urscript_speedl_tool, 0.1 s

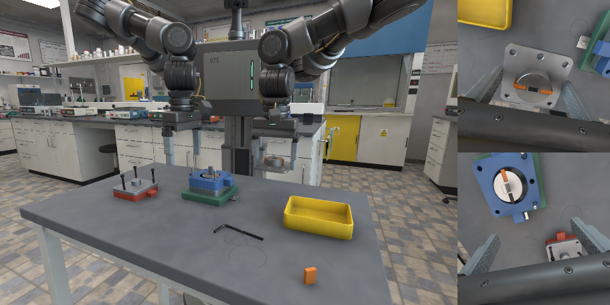R -122 152 617, 0 100 0, -44 0 -90, 110. L 121 170 600, 0 100 -1, -90 0 44, 90. Camera 267, 0 23 97, 100 0 0

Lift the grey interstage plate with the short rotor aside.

speedl(in_tool([0.165, -0.068, 0.050, 0.00, 0.00, 0.00]), a=5) # right
rq_move(0) # right
speedl(in_tool([-0.040, -0.102, 0.176, 0.00, 0.00, 0.00]), a=5) # left
rq_move(70) # left
